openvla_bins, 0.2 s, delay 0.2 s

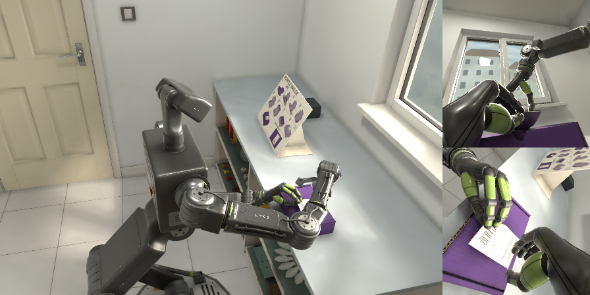R 397 221 1526, 24 89 38, -9 -37 93, 31, tips 15 24 124, 21 70 125, 4 70 125, -12 71 122, -28 73 109. L 304 217 1545, 84 43 -34, -29 88 38, 0, tips 16 -41 124, 22 -52 125, 4 -52 125, -12 -50 121, -27 -49 109. Base. Camera 1905, 1 -83 -56

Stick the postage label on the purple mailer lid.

127 130 131 128 128 128 83 128 128 128 128 128 128 128 128 128 128 128 128 128 128 128 126 129 127 128 122 124 0 128 128 128 128 128 128 128 128 128 128 128 128 128 128 128 128 128 128
